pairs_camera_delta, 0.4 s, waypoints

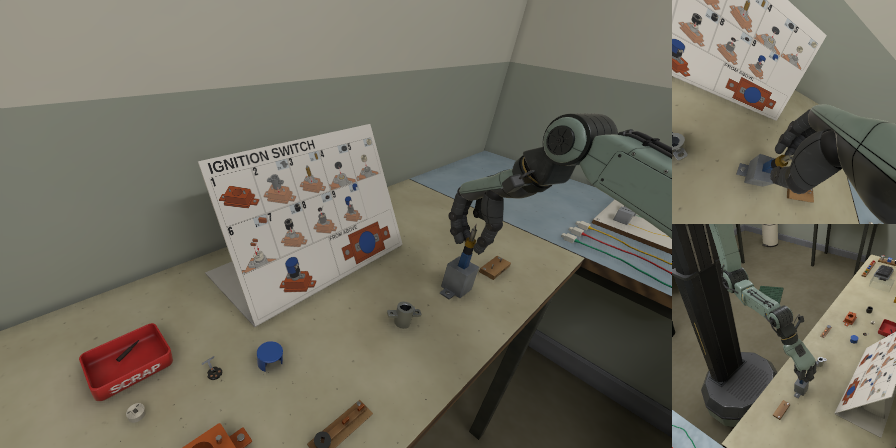R 266 31 717, -3 88 48, -43 -45 79, 22, tips 20 36 149, 31 77 150, 8 77 150, -13 48 79. Base. Camera 508, 7 -85 -52

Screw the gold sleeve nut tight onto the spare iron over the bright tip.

position x=+2 y=-1 z=+1 rotation rx=+1.5 ry=-23.1 rz=-13.9 thumb thumb_x=+0 thumb_y=+0 thumb_z=+0 index index_x=+0 index_y=-1 index_z=+0 middle middle_x=+0 middle_y=+0 middle_z=+0 ring ring_x=+0 ring_y=+0 ring_z=+0 | base forward=+0 left=+0 turn_left=+0.0
